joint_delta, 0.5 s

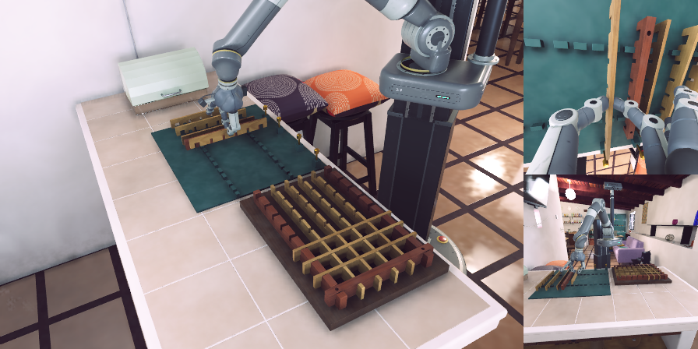R joints 50 46 -8 93 -19 43 62, 359 -545 89, -11 -18 -98, -53 -82 21, 2, tips 0 -14 175, 30 110 169, 0 11 177, -30 111 168. Torso joints 863. Base. Camera 1379 244 794, -68 -45 -58, -51 86 -6

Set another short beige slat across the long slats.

R424420501580483517572498t500518492i500493504m500473486r500487508 T499 B500500500
